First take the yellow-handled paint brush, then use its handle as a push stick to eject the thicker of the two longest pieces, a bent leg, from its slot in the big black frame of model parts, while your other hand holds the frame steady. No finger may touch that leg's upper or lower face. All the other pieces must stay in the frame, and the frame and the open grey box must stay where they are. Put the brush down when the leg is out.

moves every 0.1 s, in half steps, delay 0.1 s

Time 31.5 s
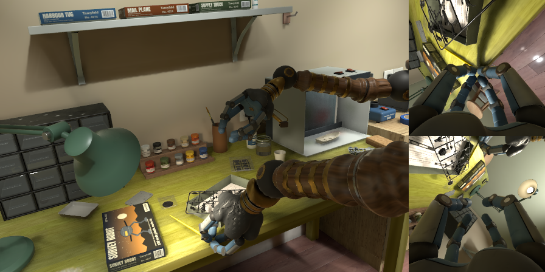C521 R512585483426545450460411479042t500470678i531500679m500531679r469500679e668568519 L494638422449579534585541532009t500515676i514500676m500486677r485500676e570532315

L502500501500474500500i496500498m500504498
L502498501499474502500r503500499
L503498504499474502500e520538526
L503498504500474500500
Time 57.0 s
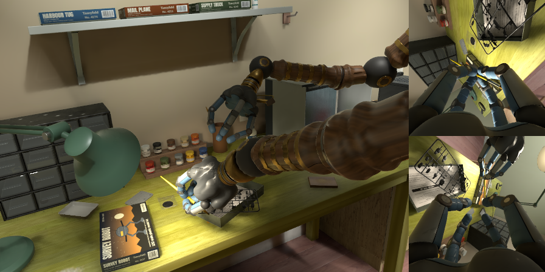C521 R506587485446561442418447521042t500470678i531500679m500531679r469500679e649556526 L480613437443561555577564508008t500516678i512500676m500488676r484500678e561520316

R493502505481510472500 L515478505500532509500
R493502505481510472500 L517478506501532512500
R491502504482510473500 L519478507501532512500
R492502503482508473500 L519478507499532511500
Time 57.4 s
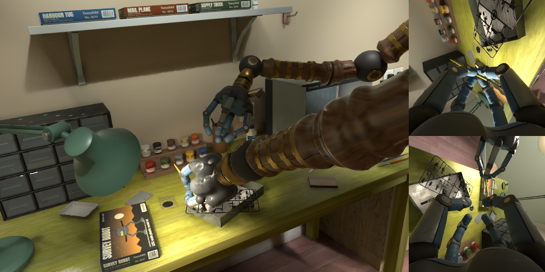C521 R504588485456563436410470533042t500470678i531500679m500531679r469500679e641550527 L483608439454557568571570490008t500516678i512500676m500488676r484500678e559513313

R493502505482510473500e455464504 L518480509499532511500
R493502505482510473500 L518480509500530509500
R493502505482510473500 L521480508500530509500
R494502504481510472500 L519480507501530512500
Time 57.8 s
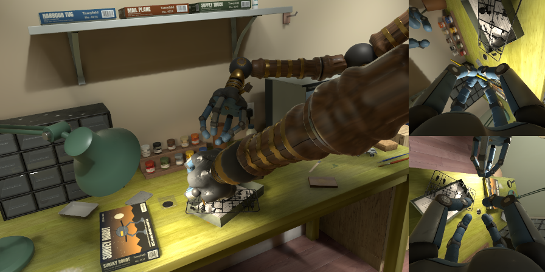C521 R502589486464562430409494542042t500470678i531500679m500531679r469500679e633544528 L487604441466554577561575474008t500516678i512500676m500488676r484500678e556507313

R494502504481508472500 L518482509502530510500
R494500504484508474500 L516482508501526507500
R494500504485508477500 L514484507499522506500
R496502503488508480500 L511488505499518506500
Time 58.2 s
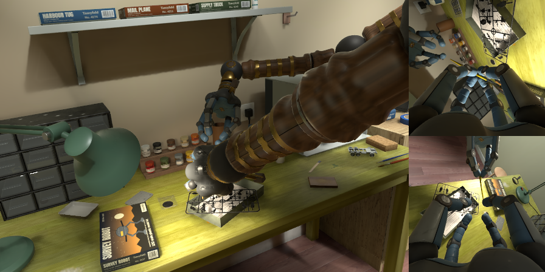C521 R500590486472559424414519547042t500470678i531500679m500531679r469500679e624536525 L491601443479552583549579463008t500516678i512500676m500488676r484500678e554502314

R498500504491506487500 L509490505500512504500
R501498503496502494500 L507494504501506503500
Le498510508
R504498500500500500500
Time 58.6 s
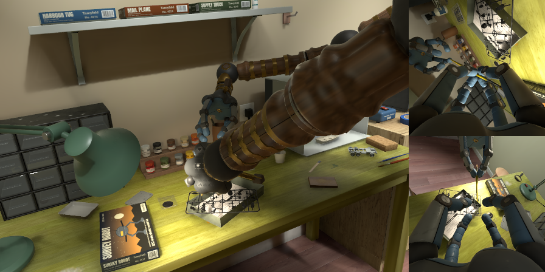C521 R499590487475557422417530548042t500470678i531500679m500531679r469500679e619532523 L492599444484552584544580459008t500516678i512500676m500488676r484500678e552500315

hold
L502496501
Lm501502498
hold
R505498491t500504500i495500500m500495500r505500500
R501502476497500501500
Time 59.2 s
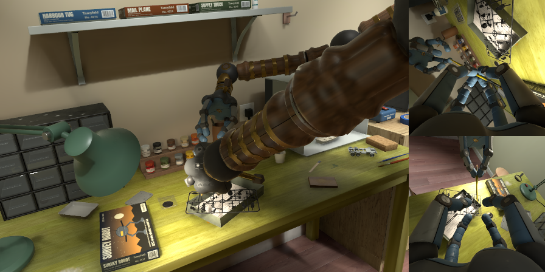C521 R499590487475557422417530548042t500470678i531500679m500531679r469500679e619531523 L492599444484552584544580459008t500516678i512500676m500488675r484500678e553501315

R499508463t500504500i495500500m500495500r505500500
R498510456496498500500t500504501i495500500m500495500r505500500
R495510453496498500500t500504501i495500500m500495500r505500500
R495510453497500501500t500500499i499500500m500499500r501500500
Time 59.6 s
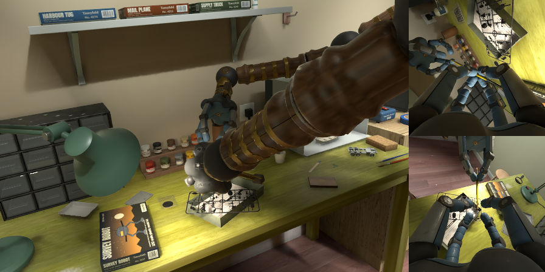C521 R498592479475555420417531547032t500474679i526500679m500525679r474500679e617532519 L492599444484552584544580459008t500516678i512500676m500489675r484500678e553501315

R497510453497500501500t500504498i493500497m500493497r507500497
R499510454495498502500t500502500i498500500m500499500r501500500
R497508458r501500500
R499506463497500501500
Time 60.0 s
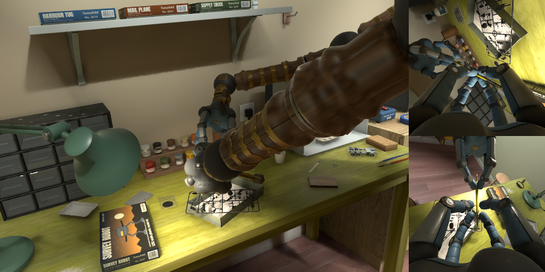C521 R496595469476552418417532545022t500478678i520500678m500520678r480500678e614532513 L492599444484552584544580459008t500516678i512500676m500489675r484500678e553501315

R501504471497500501500
R502504479
R503500486
hold
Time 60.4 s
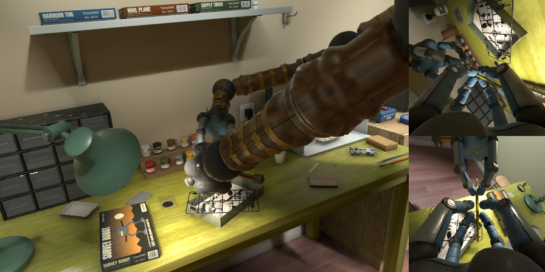C521 R495597462476551417416533544024t500478679i521500679m500521679r479500679e612531509 L492599444484552584544580459008t500516678i512500676m500489675r484500678e553501315

hold
hold
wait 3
R507496499
hold
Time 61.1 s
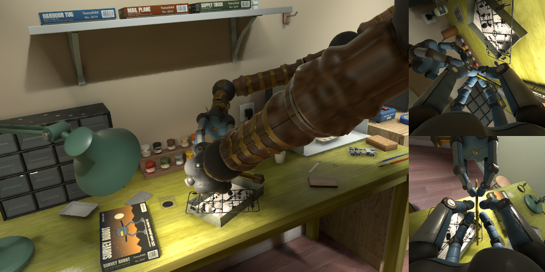C521 R494597461476551417416532544024t500478679i521500679m500521679r479500679e612532508 L492599444484552584544580459008t500516678i512500676m500489675r484500678e553501315

hold
hold
Rt500505500i495500500m500495500r504500500
hold
Rt500505500i494500500m500495500r505500500
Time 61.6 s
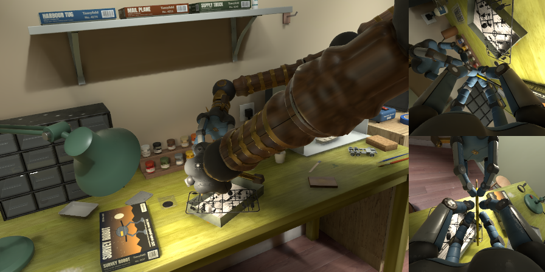C521 R495597461476551417416532544020t500481679i520500679m500520679r480500679e612532508 L492599444484552584544580459008t500516678i512500676m500489675r484500678e553501315

Rt500506500i494500500m500494500r505500500
Rt500505500i494500500m500494500r505500500
Rt500506500i494500500m500494500r505500500
Rt500506500i493500499m500494499r505500500
